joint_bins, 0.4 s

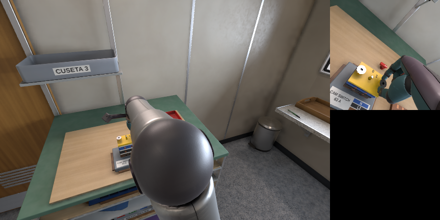R joints -40 18 -39 96 14 33 -4, 588 74 138, 0 0 -100, 100 0 0, 8, tips 15 30 124, 16 61 125, 6 44 66, -10 41 58, -21 40 53. Torso joints 599. Base. Camera 26 124 625, 79 -29 -55, -34 -94 0

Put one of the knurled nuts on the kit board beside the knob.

126 126 126 124 125 133 131 0 128 128 128 128 128 128 128 128 127 128 129 127 128 129 127 128 128 128 128
